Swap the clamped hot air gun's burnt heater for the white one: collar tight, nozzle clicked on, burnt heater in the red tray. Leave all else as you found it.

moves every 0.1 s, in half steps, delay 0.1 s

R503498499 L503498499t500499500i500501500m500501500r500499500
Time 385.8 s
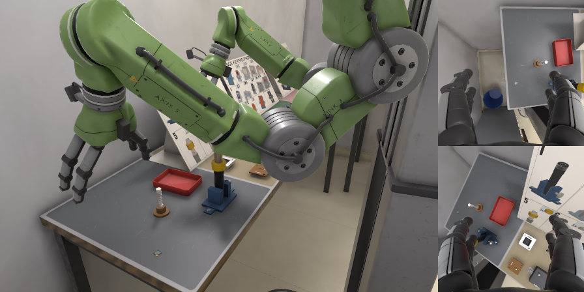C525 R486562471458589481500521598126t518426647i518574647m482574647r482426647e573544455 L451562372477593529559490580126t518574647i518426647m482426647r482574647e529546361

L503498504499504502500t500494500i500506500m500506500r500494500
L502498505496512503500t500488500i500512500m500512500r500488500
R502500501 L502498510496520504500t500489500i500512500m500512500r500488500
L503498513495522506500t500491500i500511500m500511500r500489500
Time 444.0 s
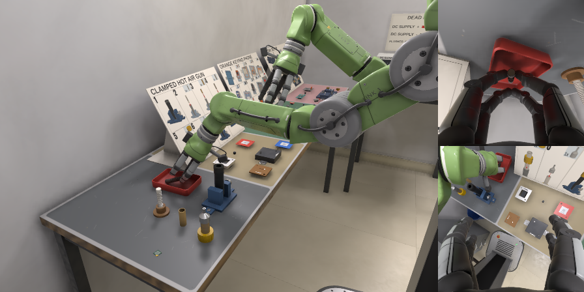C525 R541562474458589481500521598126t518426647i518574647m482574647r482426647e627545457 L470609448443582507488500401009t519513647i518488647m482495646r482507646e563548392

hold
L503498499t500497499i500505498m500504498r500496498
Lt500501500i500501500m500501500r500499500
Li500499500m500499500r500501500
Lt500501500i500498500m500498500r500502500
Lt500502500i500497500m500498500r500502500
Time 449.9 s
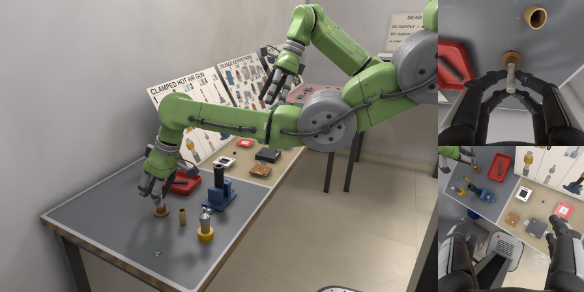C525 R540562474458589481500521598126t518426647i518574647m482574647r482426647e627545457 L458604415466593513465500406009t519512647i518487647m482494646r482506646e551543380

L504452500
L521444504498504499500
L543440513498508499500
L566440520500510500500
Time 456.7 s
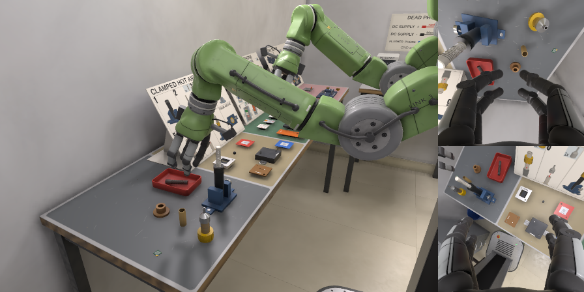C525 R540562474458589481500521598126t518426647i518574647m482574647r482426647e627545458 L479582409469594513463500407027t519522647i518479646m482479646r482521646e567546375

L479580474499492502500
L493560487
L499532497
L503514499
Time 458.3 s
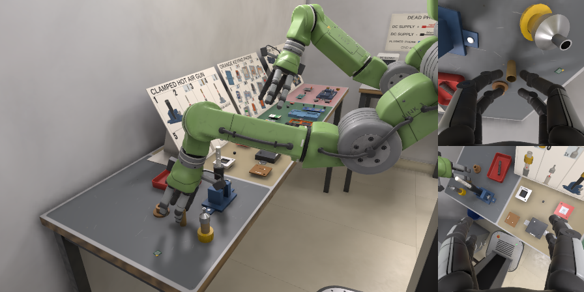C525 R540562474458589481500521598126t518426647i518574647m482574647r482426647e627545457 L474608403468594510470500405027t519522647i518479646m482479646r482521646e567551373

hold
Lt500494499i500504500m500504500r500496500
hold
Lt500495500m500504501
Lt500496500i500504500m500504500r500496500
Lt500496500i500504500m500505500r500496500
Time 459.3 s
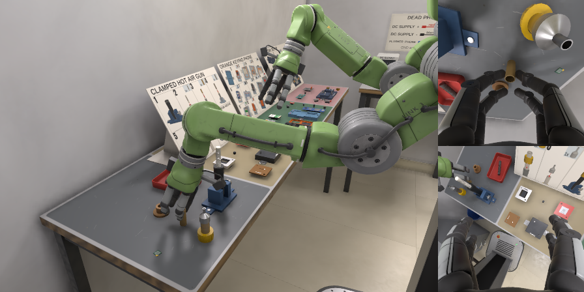C525 R540562474458589481500521598126t518426647i518574647m482574647r482426647e627545458 L474608403468594510470500405016t519514647i518483647m482488646r482513646e567551373

Lm500505500r500496500
Lm500505500r500496500
Lm500505500r500496500
Lr500496500
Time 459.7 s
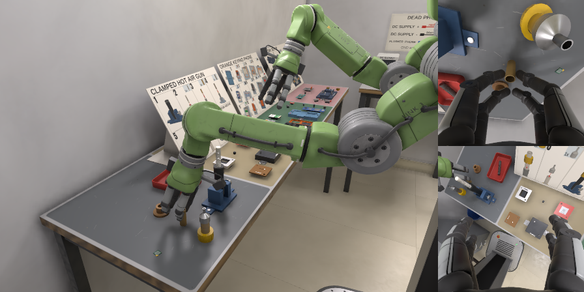C525 R540562474458589481500521598126t518426647i518574647m482574647r482426647e627545458 L474608403468594510470500405017t519515647i518482646m482493647r482509646e567551373

Lt500499500m500501500r500498500
Lt500495498i500506498m500506497r500495497
Lt500497500i500502500m500502499r500497500
Lt500499500i500501500r500499500
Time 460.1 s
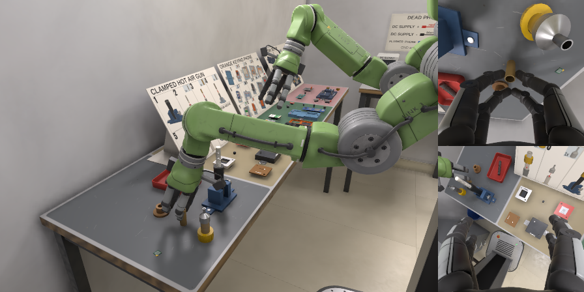C525 R540562474458589481500521598126t518426647i518574647m482574647r482426647e627545458 L474608403468594510470500405014t519513646i518483646m482495647r482507646e567551373

Lt500497499i500505499m500507498r500494498
Lt500494498i500509497m500510496r500491496
hold
L501492498t500494498m500510496r500490496
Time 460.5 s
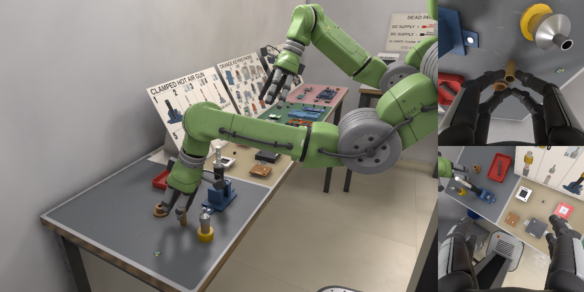C525 R540562474458589481500521598126t518426647i518574647m482574647r482426647e627545458 L474608403468594510470500405013t519513647i518484646m482496647r482507647e567551373

L501478498
L504454502
L508428506500502500500
L517408515498506499500
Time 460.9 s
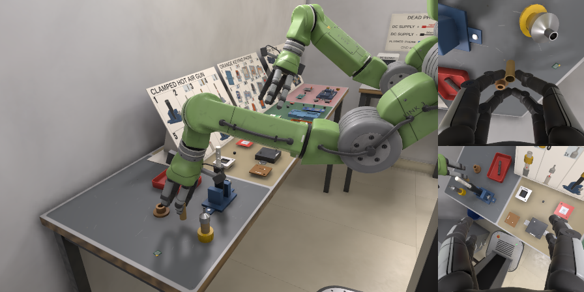C525 R540562474458589481500521598126t518426647i518574647m482574647r482426647e627545458 L474602403468594511470500405013t519513647i518484646m482496647r482507647e567550373

L525400526498508499500
L535402538500512500500
L546410547501516498500
L554418556501518498500
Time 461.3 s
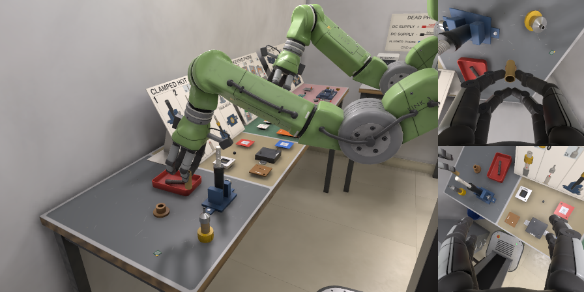C525 R540562474458589481500521598126t518426647i518574647m482574647r482426647e627545458 L481580410469594513462500408013t519513647i518484646m482496647r482507647e568546375

L557422560501518498500
L557426560499518497500
L554430556499518497500
L546446550500516500500
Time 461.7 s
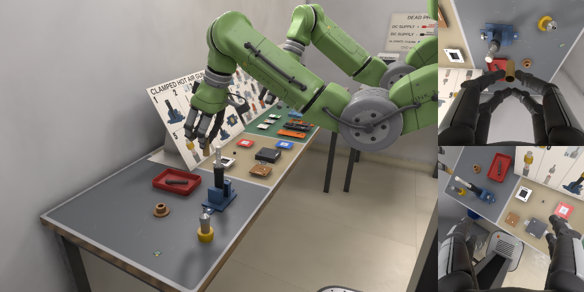C525 R541562474458589481500521598126t518426647i518574647m482574647r482426647e627545458 L492565422471594516451500413013t519512647i518484646m482496647r482507647e569541378

L537474539500512500500
L524500523501508498500
L511516510
L504518502
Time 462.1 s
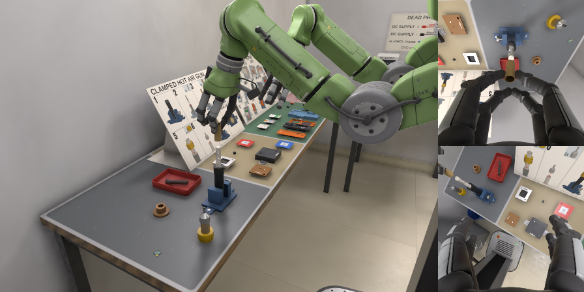C525 R541562474458589481500521598126t518426647i518574647m482574647r482426647e627545458 L497562428472594518445500416013t519512647i518484646m482496647r482507647e571540379

L503510499
hold
hold
hold
L500502496502502501500
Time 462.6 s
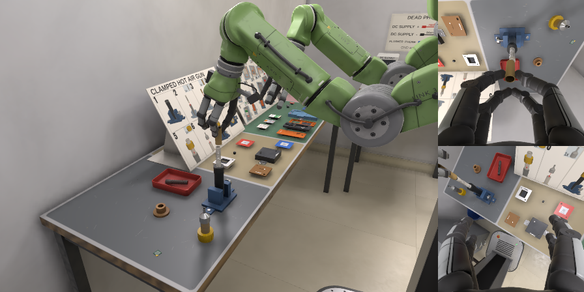C525 R541562474458589481500521598126t518426647i518574647m482574647r482426647e627545458 L497564428472594519445501416013t519512647i518484646m482496647r482507647e571542379

L499508493
L501510494502500501500
L504510497
L503516499
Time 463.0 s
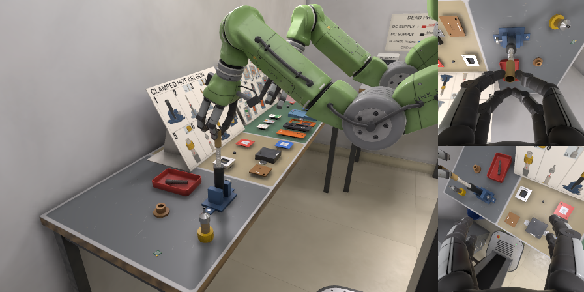C525 R540562474458589481500521598126t518426647i518574647m482574647r482426647e627545458 L497566427472594520445501417013t519512647i518484646m482496647r482507647e572543378

L502524501
L502534501
L503542499
L503542499
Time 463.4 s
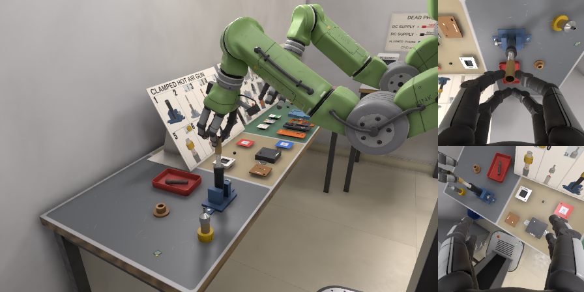C525 R541562474458589481500521598126t518426647i518574647m482574647r482426647e627545458 L497573428472594520445501417013t519512647i518484646m482496647r482507647e574545377

L501538498
L501528498
L504518497
L503508499
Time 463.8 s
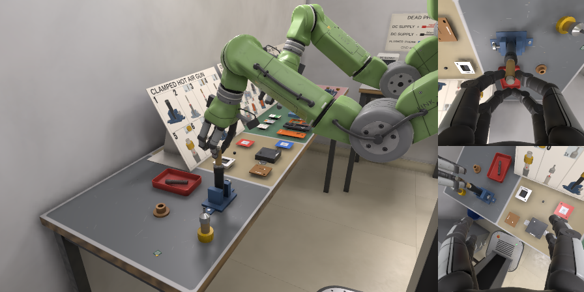C525 R540562474458589481500521598126t518426647i518574647m482574647r482426647e627545458 L497579428472594520445501417013t519512647i518484646m482496647r482507647e575547376

hold
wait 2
Lt500497499i500504499m500505498r500495498
Lt500501500i500501500m500501500r500499500
Li500499500m500499500r500501500
